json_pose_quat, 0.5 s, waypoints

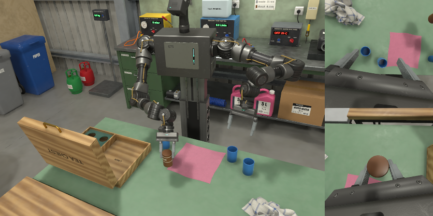R 654 66 172, 62 14 -77, 23 -97 0, 50. L 464 401 258, 41 -12 -90, -27 -96 1, 110. Base. Camera 1607 494 1102, -78 -35 -52, -35 93 -9
{"right": {"position": [0.654, 0.066, 0.172], "rotation": [0.037, -0.935, -0.108, -0.335], "gripper": 0.050}, "left": {"position": [0.464, 0.401, 0.258], "rotation": [0.032, 0.967, -0.131, 0.217], "gripper": 0.110}, "base": [0.000, 0.000, 0.000]}

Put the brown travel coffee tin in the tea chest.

{"right": {"position": [0.653, 0.067, 0.172], "rotation": [0.037, -0.935, -0.107, -0.336], "gripper": 0.044}, "left": {"position": [0.463, 0.402, 0.259], "rotation": [0.032, 0.967, -0.130, 0.218]}, "base": [0.000, 0.000, -0.191]}
